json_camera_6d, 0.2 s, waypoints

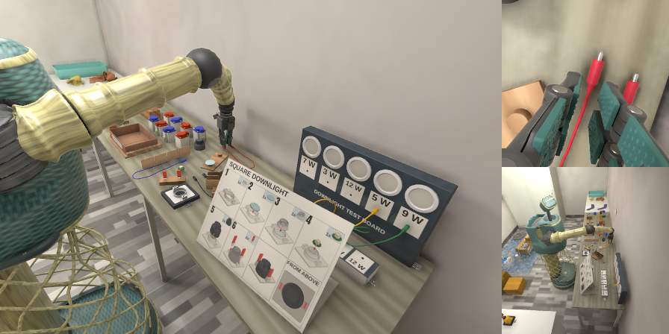R -135 -133 1398, -7 83 56, 83 -26 50, 19. Base. Camera 685, 4 -85 -53
{"arm": {"position": [-0.135, -0.133, 1.398], "rotation": [-0.556, -0.494, 0.668, 0.828, -0.262, 0.495], "gripper": 0.019}, "base": [0.000, 0.000, 0.000]}

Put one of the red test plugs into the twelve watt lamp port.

{"arm": {"position": [-0.133, -0.117, 1.412], "rotation": [-0.563, -0.492, 0.664, 0.823, -0.266, 0.501], "gripper": 0.020}, "base": [0.000, 0.000, 0.000]}
